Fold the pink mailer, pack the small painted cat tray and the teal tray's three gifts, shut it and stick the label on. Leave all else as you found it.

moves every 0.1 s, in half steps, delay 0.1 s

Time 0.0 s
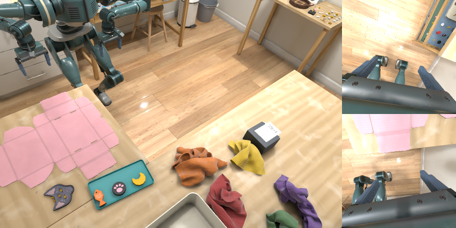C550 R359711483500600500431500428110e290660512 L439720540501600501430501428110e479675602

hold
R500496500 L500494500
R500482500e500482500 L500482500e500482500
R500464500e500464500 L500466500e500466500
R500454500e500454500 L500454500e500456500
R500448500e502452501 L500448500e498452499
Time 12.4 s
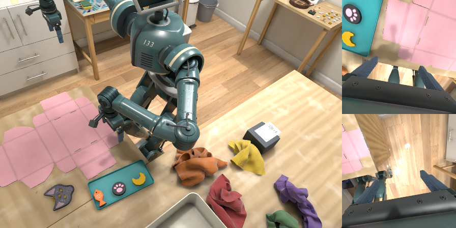C550 R375691525500600500437500578110e412640590 L463717400499600503436497577110e531669368

L501500498
L500500500500500500500
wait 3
R498502499499500502500
R493506496496498502500
R489512491495496504500
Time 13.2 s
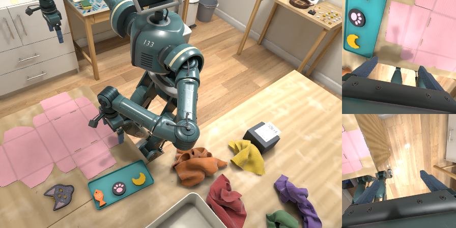C550 R375691525500600500437500578110e412641590 L463717399500600500437500577110e531669368

R486518489491496506500e500506500
R484522485490494508500e503510507
R479524481488490511500e500516504
R475530477485488512500e498522506
R470534473485486516500e498524506
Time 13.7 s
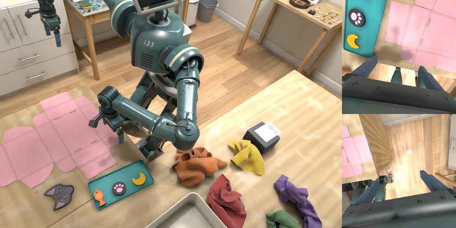C550 R370697521494599491433502574110e412643591 L463717399500600500437500577110e531669368

R467536469483484520500e498528506
R468538465483480522500e497532505
R467542459483476527500e497536505
R470544454482470529500
R474540448481466533500
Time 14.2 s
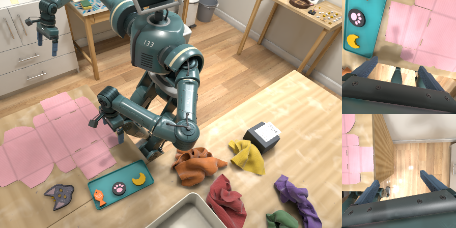C550 R361707513478594473421498561110e411652592 L463717399500600500437500577110e531669368

R481538440479462536500
R492536431478458538500
R506530421478454541500
R523522413476450544500e494550494
R539510406473446549500
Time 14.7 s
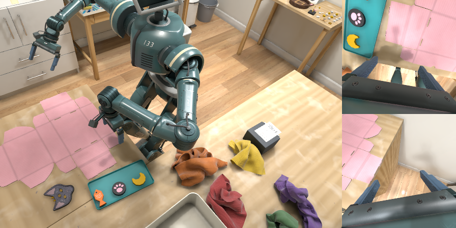C550 R357717497464578448408479533110e410665592 L463717399500600500437500577110e531669368

R553488399470440557500
R562466400468438568500e492544483
R564432404465438580500e489532481
R568406413465440592500
R573396428465444599500
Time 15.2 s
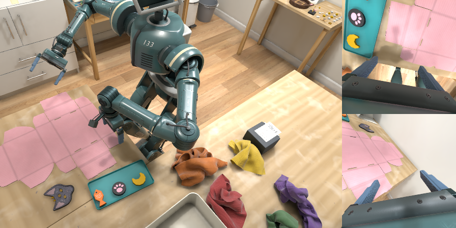C550 R371710467472533410432427494110e408677588 L463717399500600500437500577110e531669368

R582398443466446604500
R596408457465448606500
R609426471465448606500
R617448485465446606500
R621470497465446606500
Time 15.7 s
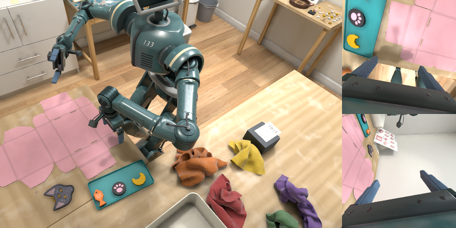C550 R393686453508494400518402508110e403682580 L463717399500600500437500577110e531669368

R616494508466446604500
R607518519468444601500e478498464
R593538526470444598500e478492464
R572554532473444594500e479492465
R551566535476444589500e481492464
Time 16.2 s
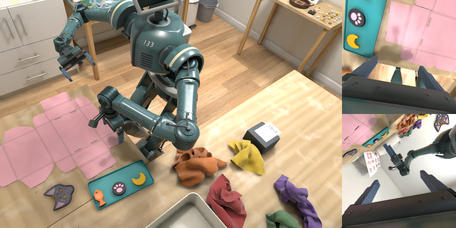C550 R427685455566506425574474563110e397683571 L463717399500600500437500577110e531669368

R528574537481444585500e481488464
R507574538484444580500e481484466
R487570535488446578500
R469566533493450574500
R457558530496452569500
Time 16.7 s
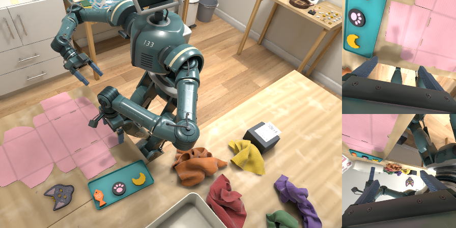C550 R433705465573556460525533591110e392679562 L463717399500600500437500577110e531669368

R447546527499456564500e487478475
R440536523503460559500e488478474
R438526519504464553500e490478475
R437516517507468548500
R438508515508472543500
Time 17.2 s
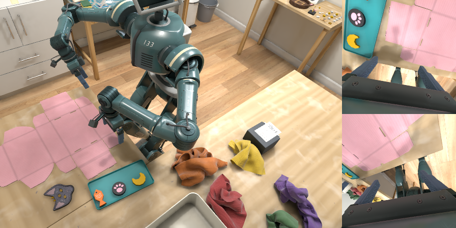C550 R418717472540590484466530589110e388674555 L463717399500600500437500577110e531669368

R445502512507476538500
R451498509508482531500
R460496507507486526500
R468494505505488522500
R475494505505490518500
